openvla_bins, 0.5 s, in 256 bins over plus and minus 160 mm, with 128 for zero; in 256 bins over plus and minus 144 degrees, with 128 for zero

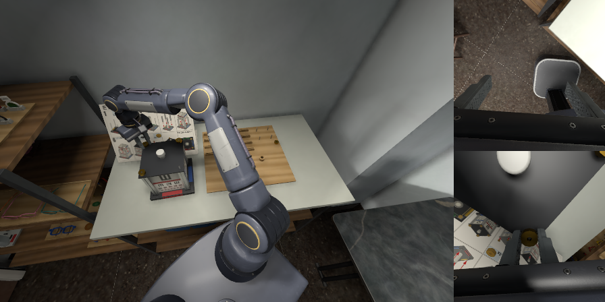R -348 -31 729, 0 61 79, -61 62 -49, 23. L -548 233 358, 0 62 79, 74 -53 41, 110. Base. Head -42 52. Camera 1601, 0 -62 -79

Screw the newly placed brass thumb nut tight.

128 128 128 128 146 151 33 128 128 128 128 128 128 255 128 128 128 128 128
